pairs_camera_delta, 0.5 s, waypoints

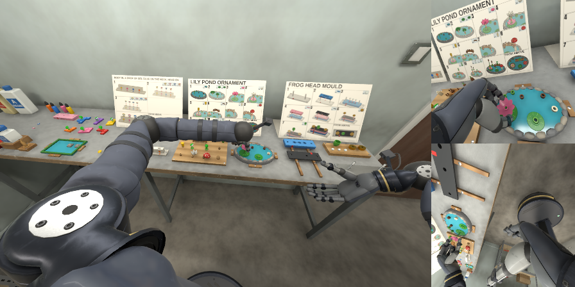R 341 112 499, -92 -23 32, 0 81 59, 96, tips 15 -12 123, 21 106 124, 4 106 125, -13 107 122, -28 104 102. L 140 13 703, 34 64 69, 28 64 -72, 22, tips 15 -20 124, 15 -70 125, 7 -44 68, -10 -41 60, -22 -40 55. Base. Head 35 42. Camera 546, 0 -74 -67

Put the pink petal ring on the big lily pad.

R: position x=+0 y=+0 z=+0 thumb thumb_x=+0 thumb_y=+0 thumb_z=+0 | L: position x=-1 y=+15 z=+14 rotation rx=+0.0 ry=+0.1 rz=-0.2 grip=-15 thumb thumb_x=+0 thumb_y=-5 thumb_z=+0 index index_x=+1 index_y=+5 index_z=-1 middle middle_x=+0 middle_y=+0 middle_z=+1 ring ring_x=+0 ring_y=+1 ring_z=+0 little little_x=+1 little_y=+0 little_z=+1 | base forward=+0 left=+0 turn_left=-0.1
